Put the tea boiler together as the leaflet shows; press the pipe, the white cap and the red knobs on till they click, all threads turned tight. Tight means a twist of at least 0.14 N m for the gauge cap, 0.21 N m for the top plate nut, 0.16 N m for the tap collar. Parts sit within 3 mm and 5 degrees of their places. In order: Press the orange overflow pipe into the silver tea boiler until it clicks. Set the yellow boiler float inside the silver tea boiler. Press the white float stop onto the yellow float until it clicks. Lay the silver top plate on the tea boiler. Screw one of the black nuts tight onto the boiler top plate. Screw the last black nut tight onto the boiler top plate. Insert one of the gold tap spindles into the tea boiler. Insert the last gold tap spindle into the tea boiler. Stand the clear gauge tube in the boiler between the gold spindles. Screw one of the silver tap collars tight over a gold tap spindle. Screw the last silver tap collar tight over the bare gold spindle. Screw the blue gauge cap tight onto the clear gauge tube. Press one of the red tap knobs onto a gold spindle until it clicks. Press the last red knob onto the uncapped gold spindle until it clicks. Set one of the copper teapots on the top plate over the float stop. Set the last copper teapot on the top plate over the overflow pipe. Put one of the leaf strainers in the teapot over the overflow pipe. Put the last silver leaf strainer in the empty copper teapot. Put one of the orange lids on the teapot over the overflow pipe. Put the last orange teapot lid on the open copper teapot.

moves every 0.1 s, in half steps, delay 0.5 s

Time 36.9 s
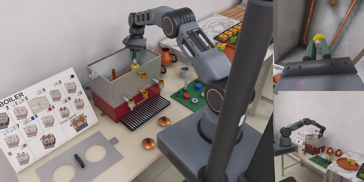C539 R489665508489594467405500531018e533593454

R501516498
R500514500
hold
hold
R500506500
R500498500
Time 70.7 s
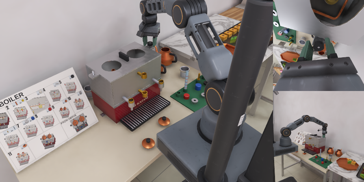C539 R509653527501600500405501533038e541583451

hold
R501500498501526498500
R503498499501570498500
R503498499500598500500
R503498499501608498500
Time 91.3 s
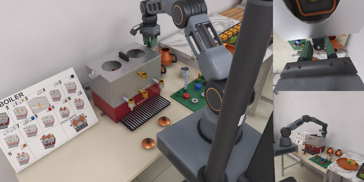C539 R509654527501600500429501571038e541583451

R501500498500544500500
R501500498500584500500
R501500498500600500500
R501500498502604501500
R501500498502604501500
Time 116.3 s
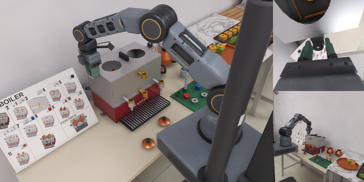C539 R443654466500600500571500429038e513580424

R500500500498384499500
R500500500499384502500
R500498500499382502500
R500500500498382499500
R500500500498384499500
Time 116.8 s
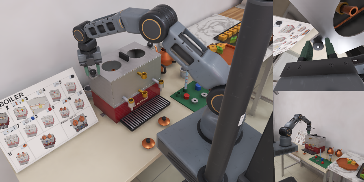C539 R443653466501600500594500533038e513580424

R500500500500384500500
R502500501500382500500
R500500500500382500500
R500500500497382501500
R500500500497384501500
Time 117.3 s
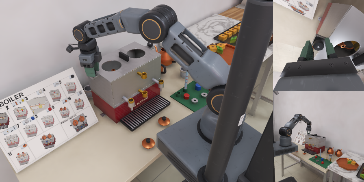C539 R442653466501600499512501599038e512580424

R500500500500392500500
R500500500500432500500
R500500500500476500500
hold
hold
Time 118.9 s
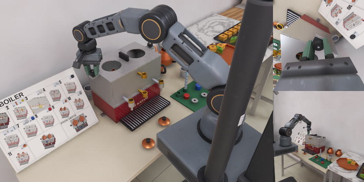C539 R442653466500600500401500516028e512580424

R503500499503608499500
R503500499503608499500
R503500499500608500500
R503500499500608500500
R503500499501608498500
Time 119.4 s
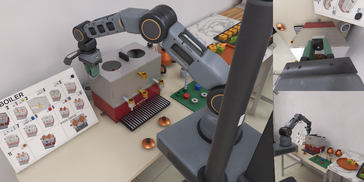C539 R442653466500600499430501572028e512580424

R503500499501608498500
R503500499503608499500
R503500499503608499500
R503500499501608498500
R503500499501608498500
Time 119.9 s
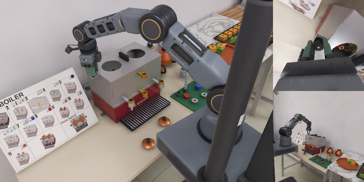C539 R442653466500600499525501597028e512580424

R503500499501608498500
R503500499501608498500
R503500499501608498500
R503500499501606498500
R503500499501606498500
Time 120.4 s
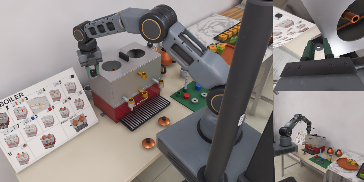C539 R442654466500600499596500528028e513580424

R501500498501608498500
R501500498501608498500
R501500498501608498500
R501500498501608498500
R501500498500600500500
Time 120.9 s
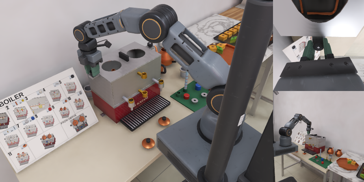C539 R442654466499600499574500433028e513580424

R501500498500562500500
hold
hold
R502500501500500500500
R502500501500500500510
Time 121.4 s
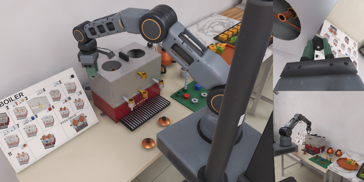C539 R442654466500600500482500402028e513580424

hold
hold
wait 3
R498500499500492500500
R498500499500450500500
R500500500500406500500
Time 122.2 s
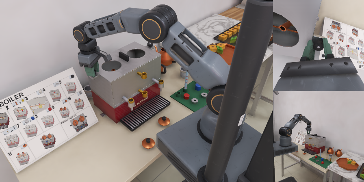C539 R442654466500600500464500407028e513580424

R500498500498386499500
R500498500498384499500
R500500500499384502500
R502500501499382502500
R502500501498382499500
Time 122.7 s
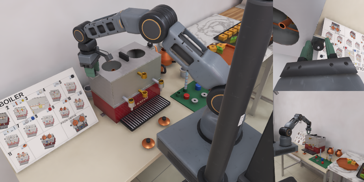C539 R442654466500600500480500402038e512580424

R500500500498384499500
R500500500500384500500
R500500500500382500500
R500500500500382500500
R500500500498384499500
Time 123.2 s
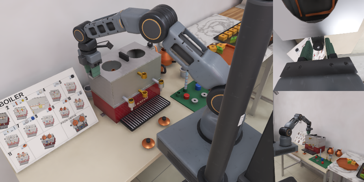C539 R443654466500600500578500438038e513580424

R501500498498384499500
R500500500497382501500
R500500500499382502500
R500500500500384500500
R500500500500384500500
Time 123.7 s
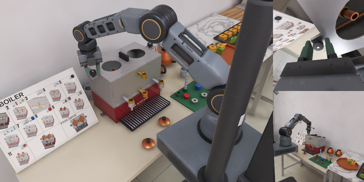C539 R443654466500600500590500543038e512580424

R500500500498382499500
R502500501498382499500
R500500500500384500500
R500500500499384502500
R500498500499390502500
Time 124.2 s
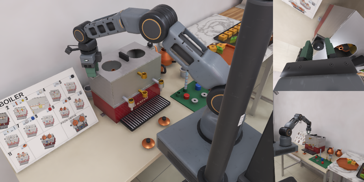C539 R443654466500600500501500600038e513580424

R500500500500432500500
R500500500
R500500500500496500500
R500500500500500500500
R500500500500502500462
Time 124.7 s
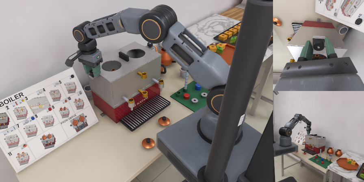C539 R443654466500600499411501545038e512580424

hold
R502500501500500500500
hold
hold
hold
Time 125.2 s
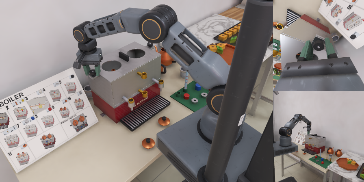C539 R443654466500600500401500516038e512580424

R502498501500508500500
R502498501500546500500
R502498501500586500500
R502498501500604500500
R502498501500608500500
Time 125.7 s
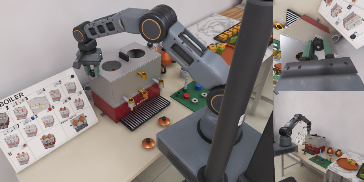C539 R442654466500600500401500516028e512580424

R503498499501608498500
R503498499501608498500
R503498499501608498500
R503498499501608498500
R503498499501608498500
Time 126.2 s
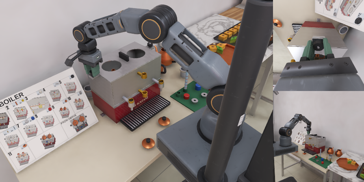C539 R442654466500600499424500565028e512580424

R503498499501608498500
R503498499501608498500
R503498499501608498500
R503500499502608496500
R503500499502608496500
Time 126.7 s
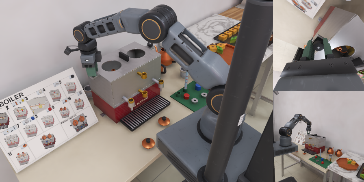C539 R442654466500600499515501599028e512580424

R503498499502608496500
R503498499502608496500
R503498499501608498500
R503500499501608498500
R503500499501608498500
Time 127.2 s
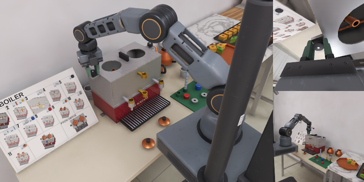C539 R442654466499600499592501538028e513580424

R503500499499606497500
R503500499499606497500
R503500499499608497500
R501500498499608497500
R501500498499600497500
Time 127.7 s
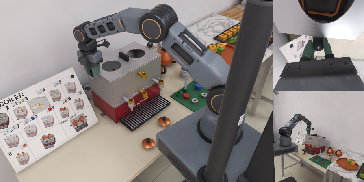C539 R442654466499600500580500441028e513580424

R501500498500562500500
R502500501500522500500
hold
hold
R502498501500500500510
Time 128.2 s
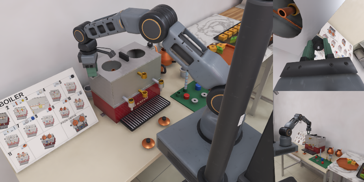C539 R442654466500600500491500400028e513580424

hold
hold
hold
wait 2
R498500499500490500500
R498500499500450500500
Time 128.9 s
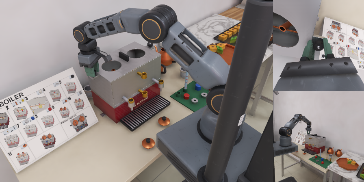C539 R442654466500600500464500407028e513580424

R500500500498406499500
R501500498498386499500
R500500500500384500500
R500500500500384500500
R500500500498382499500
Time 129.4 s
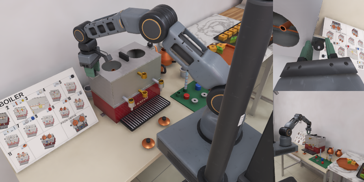C539 R443654466500600500467500406038e513580424

R502500501497382501500
R502500501499384502500
R500500500500384500500
R498500499500382500500
R500500500498382499500
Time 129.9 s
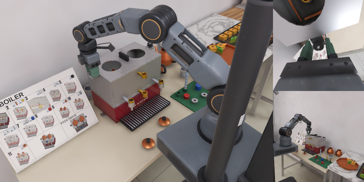C539 R442654466501600500562500422038e512580424

R502500501498384499500
R500500500500384500500
R500500500499382502500
R500500500498382499500
R500500500498384499500
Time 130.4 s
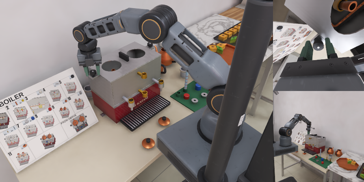C539 R442654466500600500598500522038e512580424

R500500500500384500500
R500500500499382502500
R500498500498382499500
R500500500500384500500
R500500500500384500500
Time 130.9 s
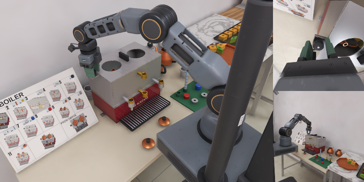C539 R443654466500600500523500597038e512580424

R502500501500392500500
R500500500498432499500
R500500500500476500500
hold
hold
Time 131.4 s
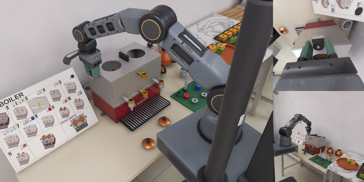C539 R442654466500600500423501563038e512580424

R500500500500500500461
hold
hold
hold
hold
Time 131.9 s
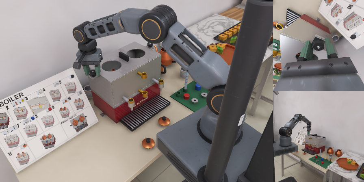C539 R443654466500600500401500516038e512580424

hold
R503498499498508499500
R503498499500544500500
R503498499500582500500
R503498499500600500500
R502498501500602500500
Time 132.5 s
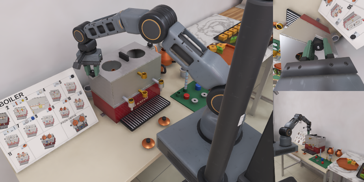C539 R442654466500600500401500516028e512580424

R502498501500602500500
R503498499501604498500
R503498499501604498500
R503498499501602498500
R503498499503602499500
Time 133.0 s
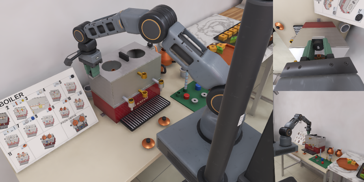C539 R442654466500600499428501570028e512580424

R503498499503602499500
R503498499501602498500
R503498499501602498500
R503498499501604498500
R503498499501604498500
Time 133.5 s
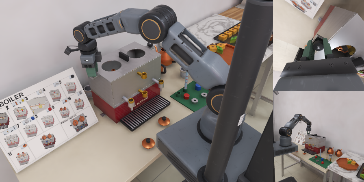C539 R442654466500600499517501598028e512580425

R503498499501602498500
R503498499502602496500
R503498499502602496500
R503498499501602498500
R503498499501602498500
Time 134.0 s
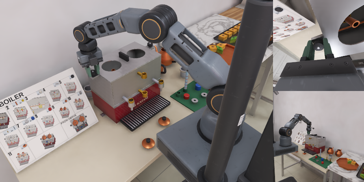C539 R442654466499600499591501541028e513580425

R503498499501602498500
R503498499501602498500
R503498499500600500500
R501498498500582500500
R501498498500562500500
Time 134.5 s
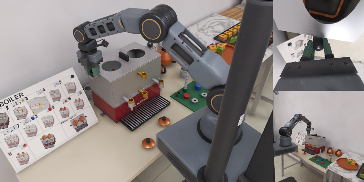C539 R442654466500600500585500448028e513580424

R503498499500546500500
R503498499500534500500
R503498499500518500500
hold
hold
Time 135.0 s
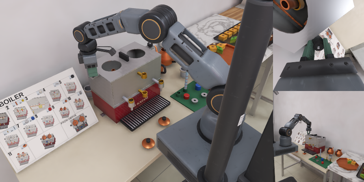C539 R442654466500600500516500401028e512580424

R500500500500500500500
hold
hold
hold
R500500500500500500512
hold
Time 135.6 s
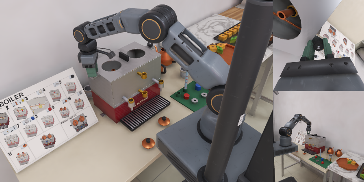C539 R442654466500600500497500400028e513580424

hold
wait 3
R502492501
R503478499500502500500
R510464503500506500500
R528450512500508500500
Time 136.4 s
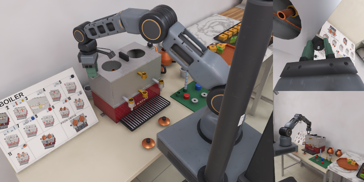C539 R442654466500600500497500400035e512580424

R554448526500512500500
R585460540500518500500
R605476550499522497500
R613482552499524497500
R613482552500526500500
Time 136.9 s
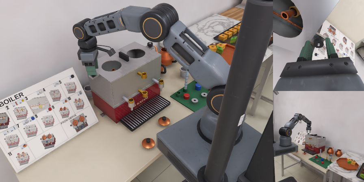C539 R443650466500600500495500400040e514578424

R615482553500526500500
R614484554501524498500
R612490553501524498500
R613498552500524500500
R615506553500526500500
